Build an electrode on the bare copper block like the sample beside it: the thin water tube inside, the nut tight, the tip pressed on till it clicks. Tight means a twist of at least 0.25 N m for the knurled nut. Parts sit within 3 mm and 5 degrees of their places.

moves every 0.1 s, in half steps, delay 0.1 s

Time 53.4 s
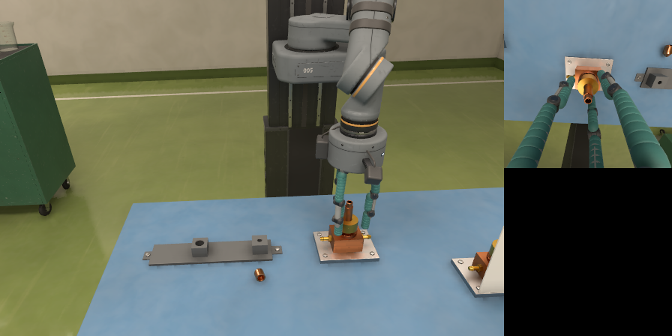C530 R544623401500600499432499426054e556506440

hold
R500474500
R500448500
R500428500500498500500
R497420500502492499496
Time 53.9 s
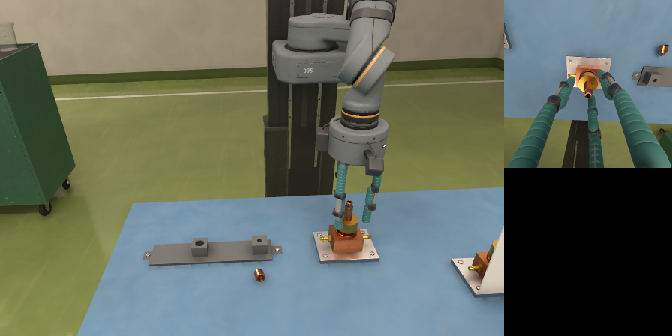C530 R544617401499600499432499427054e557502442

R481430491502466499500
R466448483500438500500
R454464477500420500500
R451472476502414499500e466496487
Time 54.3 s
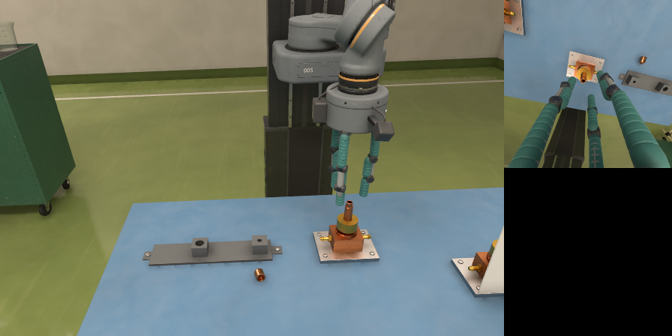C530 R540602400500600499453499412050e555493445

R451482476502412499500e464506481
R451492476500412500500
R450504475500412500500
R450514475499412498500
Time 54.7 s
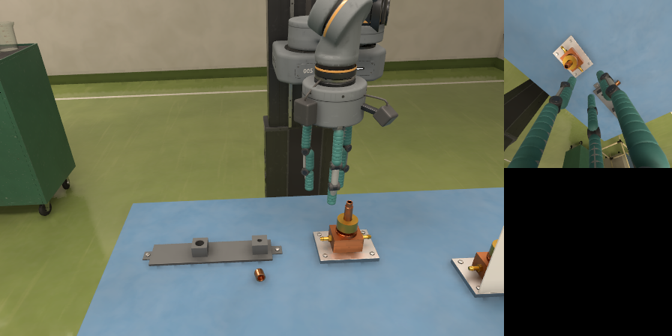C530 R529598394500600500517500401050e547493441

R448518476499412498500
R448518476497412500500
R451522476497412500500
R454528477498412501500
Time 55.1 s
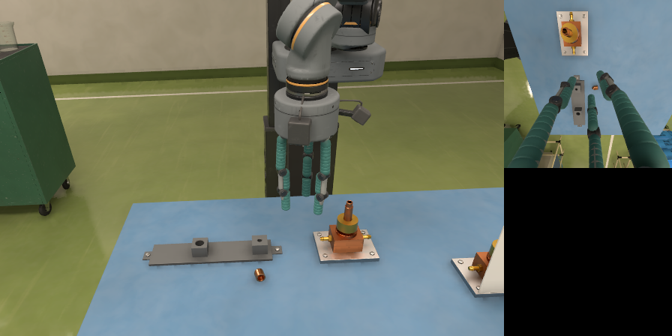C530 R518601389500600500575500434050e538496435

R458534479498412501500
R462540481497412500500
R466544483499412498500
R466544483499412498500
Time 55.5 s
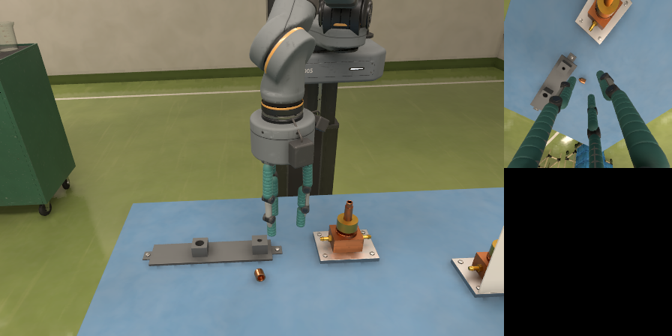C530 R508608385500600500600500495050e529502429

R466544483497414500500
R467544485497420500500
R477546489498442501500
R489546495498468501500
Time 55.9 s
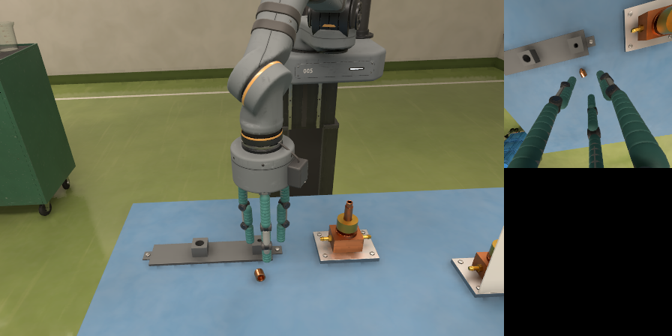C530 R500618381501600500582499557050e520510424

R496534498498486501500
R499518498
R500508500
R500504500
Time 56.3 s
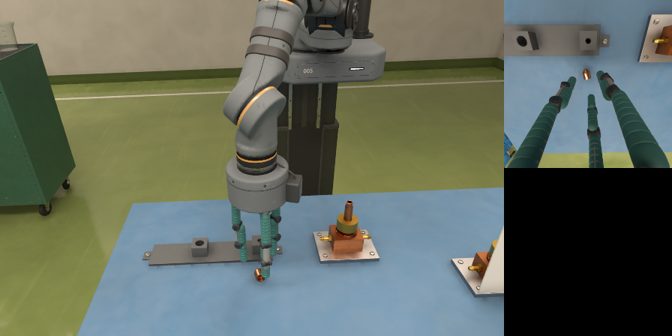C530 R499626380500600500572500569050e518516422

hold
hold
hold
R500522500500500500488
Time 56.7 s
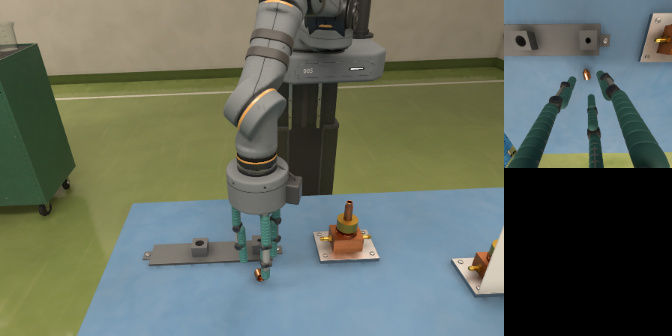C530 R499627380500600500573500569050e518516422

R499542498502498499500
R498548497
R498542497500498500475
R500526500498500501500
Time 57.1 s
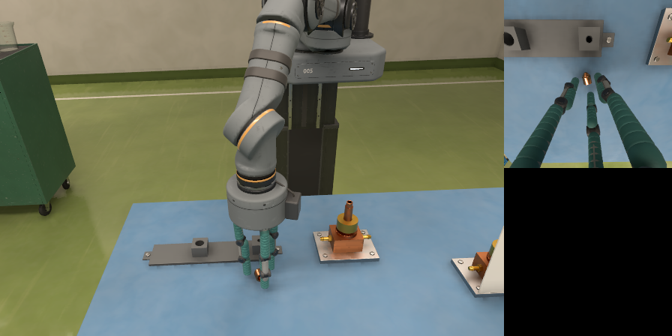C530 R499635380501600501572499570037e517522420

R500510500
hold
R500502500
hold
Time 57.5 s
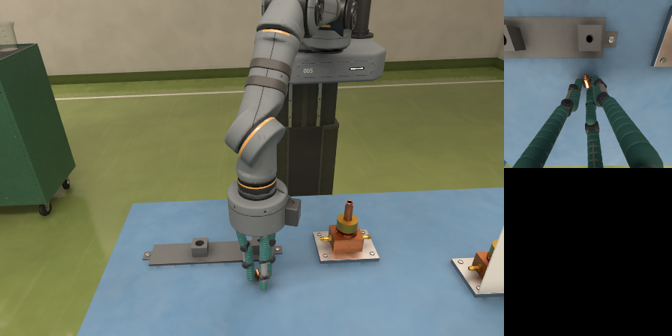C530 R499637380500600500572500569023e517525420

hold
R500502500500512500500e505506504
R497502500500526500500
R497502500500538500500
R496502501500546500500
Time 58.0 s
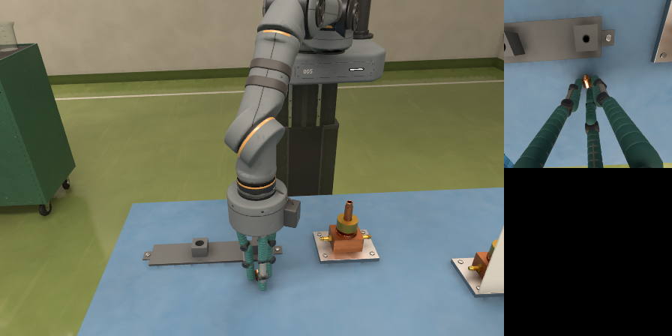C530 R498637380500600500578500562023e517526420

R496500501500550500500
R496500501500552500500
R496500501500552500500
R496500501500552500500
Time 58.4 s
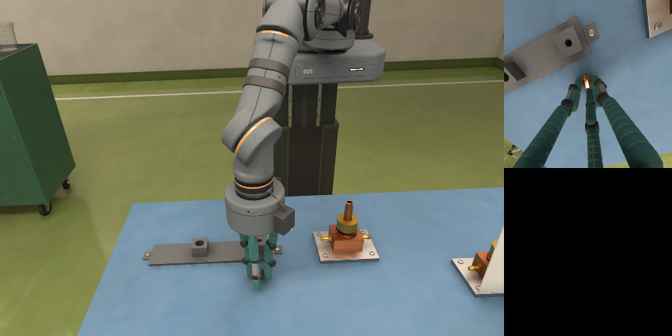C530 R497637380500600500596500530023e517526421

R496500501501552502500
R497500502501550502500
R500500503500550500500
R497500502500552500500
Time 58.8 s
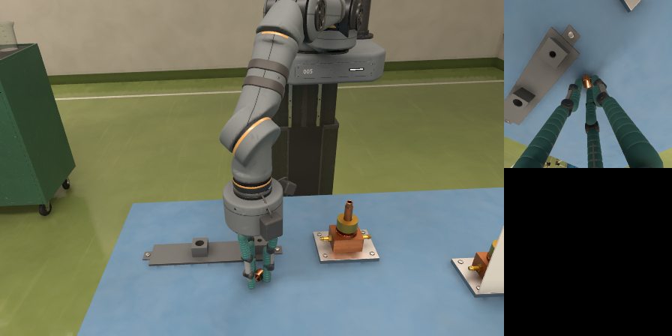C530 R497637380500600500600500490023e518527421

R497500502500552500500
R497500502500552500500
R498500504500552500500e505508506
R498500504503550500500
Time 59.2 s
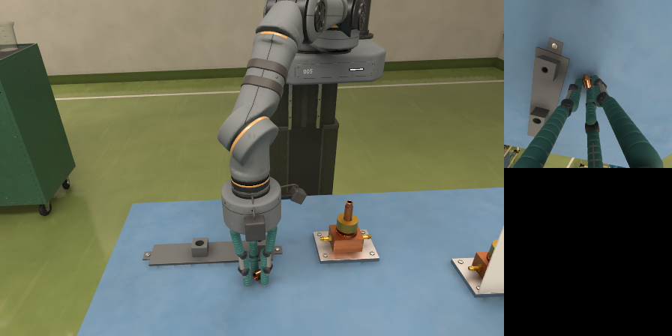C530 R496637381500600500588500452023e518528422

R499500506503550500500
R500500503500548500500
R498500501500540500500
R500498503500528500511
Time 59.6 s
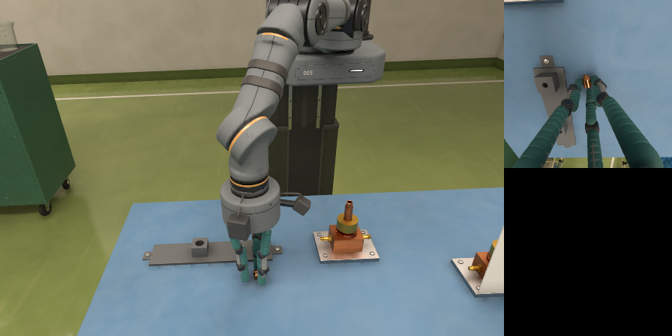C530 R496637382501600500563500423023e519529423

R498498501500514500500
R500496500
hold
hold
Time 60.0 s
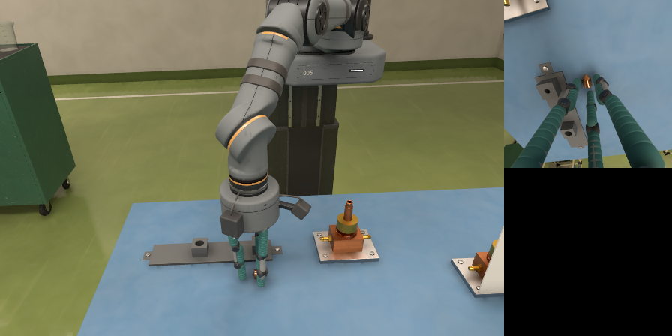C530 R496637382501600500552500415034e519529424

hold
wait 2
R500500500500500510500
R500500500498500518500
R504498502500500527500
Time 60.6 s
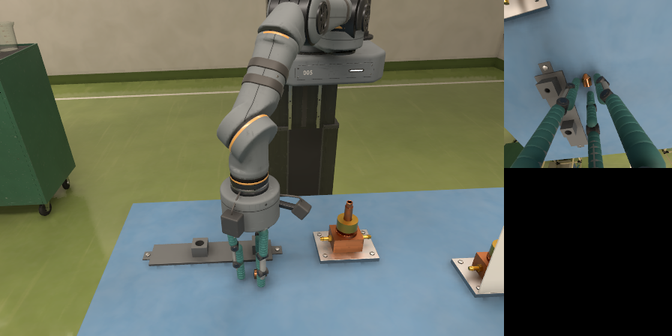C530 R495637382498600500553501415034e520528424

R504498502500500534500
R506498501500500537500
R503498500500500537500
R503498500500500537500
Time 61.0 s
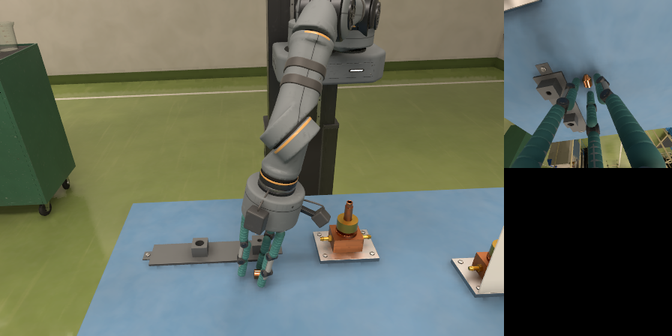C530 R496636382475597499551512415034e533528425

R503498500499500540500e577542514
R502498503499500540500
R502500503501500539500
R501500502500502537500
